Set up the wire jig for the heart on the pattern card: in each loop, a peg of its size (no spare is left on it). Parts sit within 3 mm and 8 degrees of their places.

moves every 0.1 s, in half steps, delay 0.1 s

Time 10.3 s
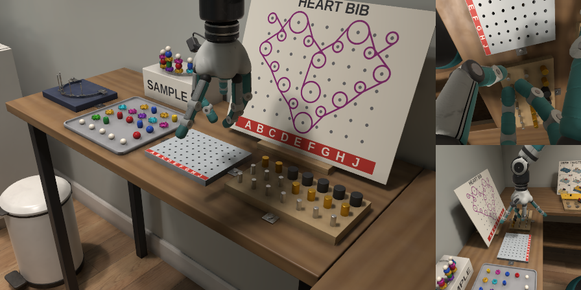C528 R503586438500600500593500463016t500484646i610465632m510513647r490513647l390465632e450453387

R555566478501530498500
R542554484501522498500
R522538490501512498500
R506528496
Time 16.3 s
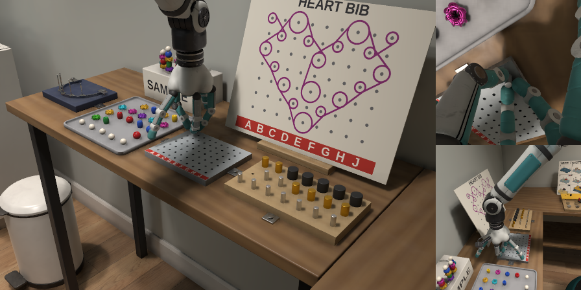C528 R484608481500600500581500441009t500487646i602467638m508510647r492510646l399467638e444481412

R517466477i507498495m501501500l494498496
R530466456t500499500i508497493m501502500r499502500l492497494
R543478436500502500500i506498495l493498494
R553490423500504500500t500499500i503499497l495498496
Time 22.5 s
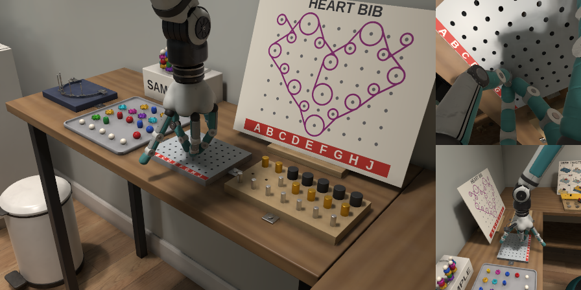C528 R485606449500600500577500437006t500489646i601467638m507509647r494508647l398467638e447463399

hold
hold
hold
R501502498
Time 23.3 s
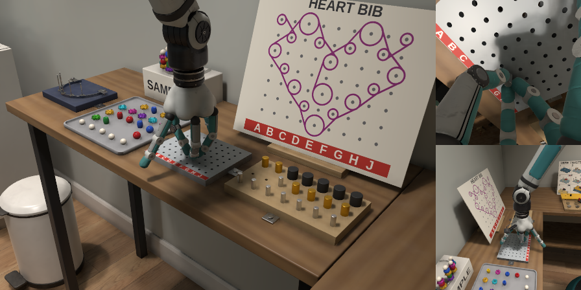C528 R485608449500600500577500437006t500489647i601467638m507509647r493508647l398467638e448464400

Rt500499500m501501500r500501500l499500499
Rt500499500m501501500r499501500l499500499
R501496498t500497500m502502500r498503500
R502486496l501501501
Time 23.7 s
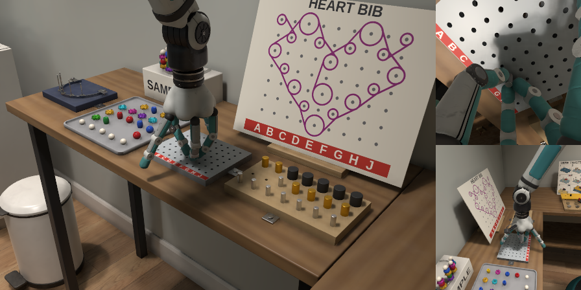C528 R485608449500600500577500437010t500487647i601467638m508510647r492510647l399467639e448464400

R504474495i504499497l497499498
R520466485i508497494m500501500r499501500l492497494
R540466474t500499500i509497493m500501500r500501499l492497493
R559480460i507498494m500501500r500501499
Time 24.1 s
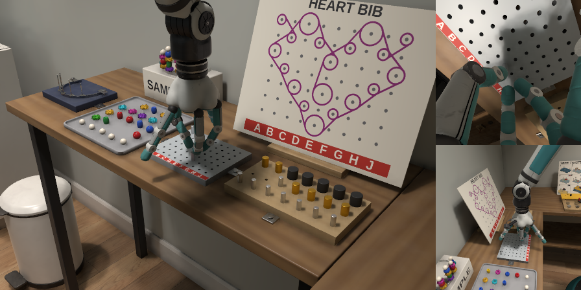C528 R488603447500600500577500437014t500485646i607465634m509512647r491512647l394465635e447461397

R573492453t500499500i504499496
R579498450t500499500l496499497
R579498450i502499499l497499498
R577498449m500501500l496499497
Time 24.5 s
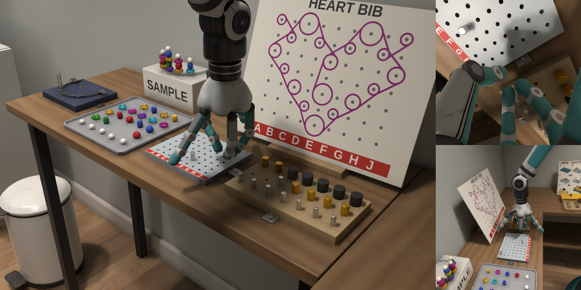C528 R505601437500600500577500437016t500484646i612464630m509513647r491513646l392465633e454461391

R576498451l496499496
R578498451
R573500453
R553502464
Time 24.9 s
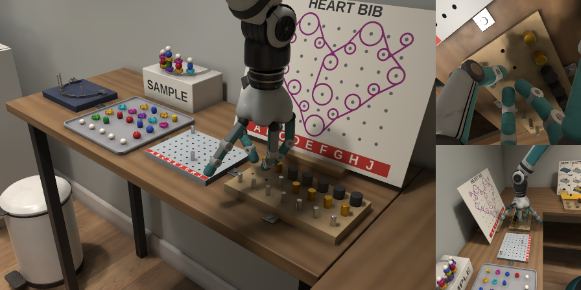C528 R522601426500600500577500437017t500484646i613463629m509513647r491513646l388464630e463465385

R532506477
R513516490
R503522497
R498522499
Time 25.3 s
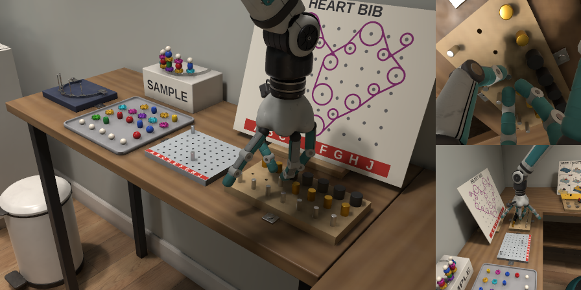C528 R528604422500600500577500437017t500484646i613463629m509514647r491513646l387464629e467469382

R498514499
R498506499
hold
hold
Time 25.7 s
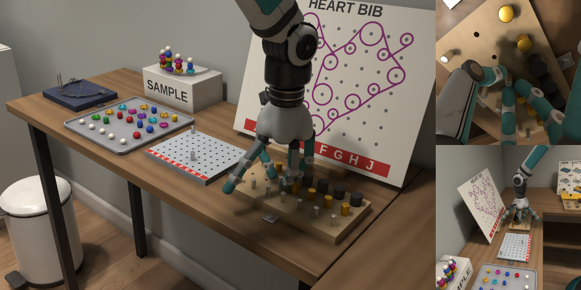C528 R528607423500600500577500437017t500484646i613463629m509514647r491513646l387464629e468471383

Rt500501500m499498500r501499500
Rt500505500m497495500r503496500
hold
Rt500505500m496495499r503496500
Rt500505500m496495499r503496500
Rt500502500m497496501r503495500
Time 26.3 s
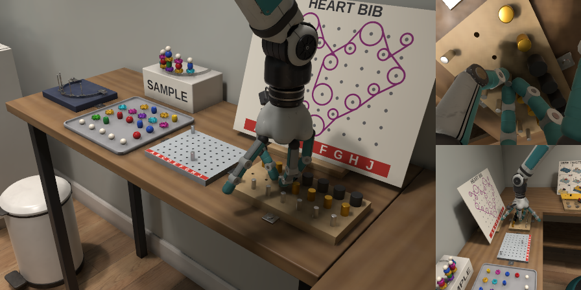C528 R528607423500600500577500437008t500488647i613463629m507509647r493510647l387464629e468471383

Rt500503498i499500501m498497498r502497498l501500501
R499500497t500503497i496501504m497497496r502497497l505501504
R499498497r502498497l506502505
R498484499i496502504l506502505
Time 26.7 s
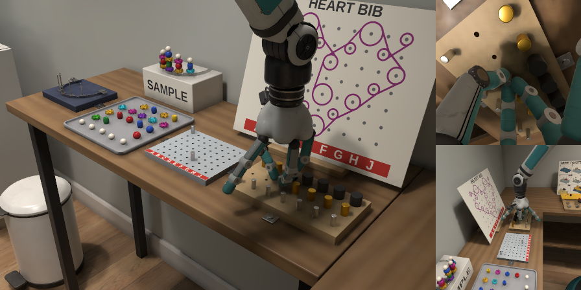C528 R528607422500600500577500437005t500489647i612463630m506508648r493508647l388464630e468471383

R495470502m498498498l504502504
R477458512i498501502l504501503
R456452526l505501503
R433464543
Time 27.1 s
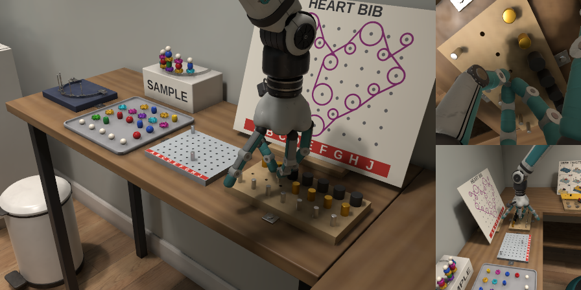C528 R526602424500600500577500437006t500489646i608465634m506509647r493509647l395466635e466467383

R418482552
R415494554
R415498554
R415498554
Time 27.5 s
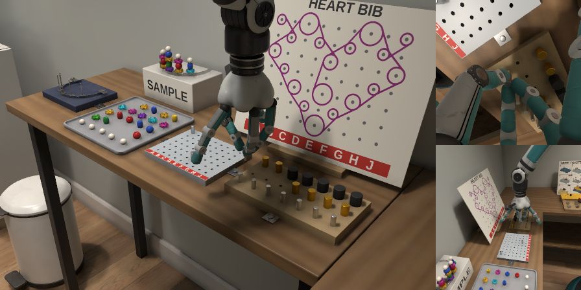C528 R510597435501600500577500437006t500489646i607466635m506509647r493509647l399467638e456460388

R413500554
R413506554
R418512553
R432522545
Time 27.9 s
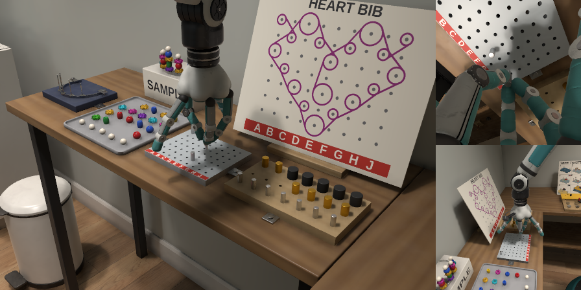C528 R490598447501600500577499437006t500489646i607466635m506509647r493509647l399467638e447458395

R450528530
R474526515
R492518503
R499508497
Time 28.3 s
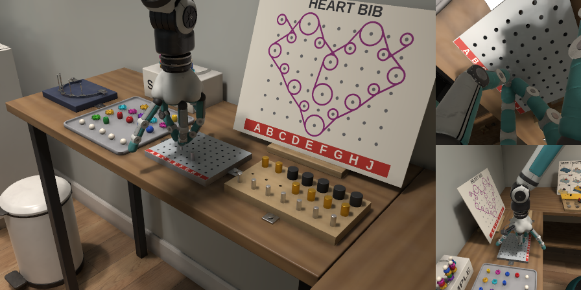C528 R479603455501600500577499437006t500489646i607466635m506509647r493509647l399467638e443462401

Rm499497499l500500501
hold
hold
R501498498
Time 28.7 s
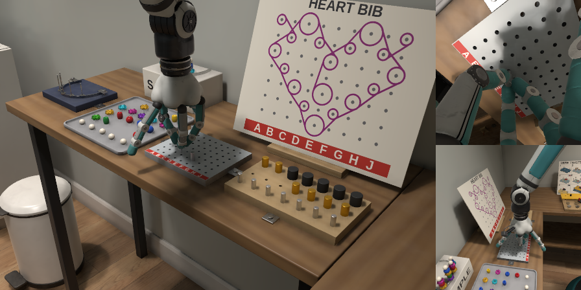C528 R479605455500600500577500437006t500489646i607466635m507508647r493509647l398466638e443462402

hold
Rm498497498l499500499
R502498496
hold
Rl500501500
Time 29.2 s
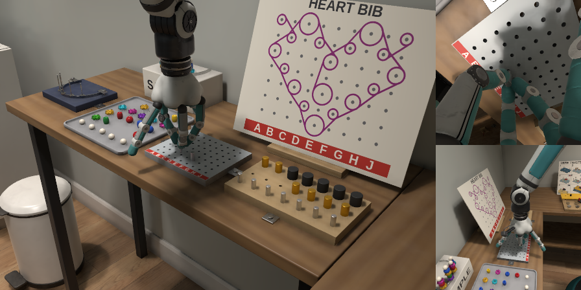C528 R479605455500600500577500437006t500489646i607466635m507508647r494509647l398467638e443462402

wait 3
R499500497
R499502497
R499504497
R501504498
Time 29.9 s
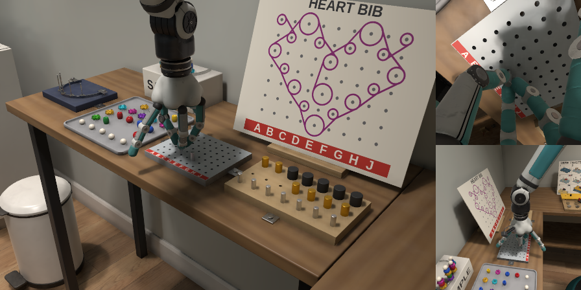C528 R479605455500600500577500437006t500489646i607466635m507508647r494509647l398467638e443463402

R501506498
R499504497
R499502497
hold
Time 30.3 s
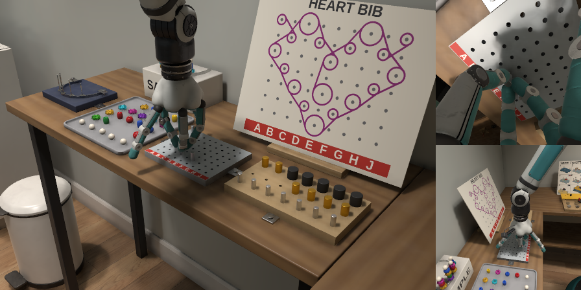C528 R479606455500600500577500437006t500489646i607466635m507508647r494509647l398467638e444464402

hold
hold
R499502497
R499506497t500502499m498498499
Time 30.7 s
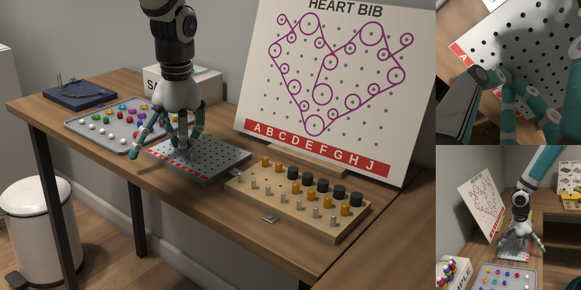C528 R479607455500600500577500437006t500489646i607466635m507508647r494509647l398467638e444464402

R501506498t500501500m499499500r501499500
Rt500499500m501500500r500501500
Rm501500500r500501500
R499500497m501501499r499501499
